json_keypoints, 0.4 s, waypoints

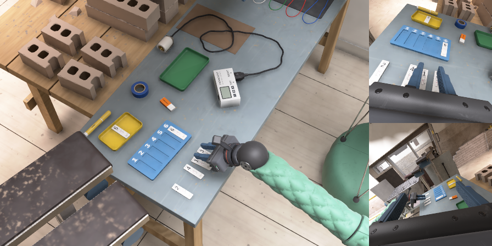R 671 -386 317, 86 51 -7, 47 -83 -30, 110. L 917 -6 65, 51 -64 -57, -78 -62 0, 32. Camera 1199 738 1424, -16 -53 -83, -94 34 -3
{"right": {"points": [568.1, -447.1, 325.4, 640.5, -332.0, 336.7, 701.4, -439.8, 297.3]}, "left": {"points": [855.6, 70.6, 134.3, 896.4, -22.4, 65.5, 936.9, 9.6, 65.4]}}

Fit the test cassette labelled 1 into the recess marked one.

{"right": {"points": [568.3, -446.9, 325.4, 640.6, -331.8, 336.6, 701.6, -439.6, 297.3]}, "left": {"points": [846.9, 93.9, 109.2, 887.6, -0.7, 41.7, 931.1, 34.6, 41.5]}}
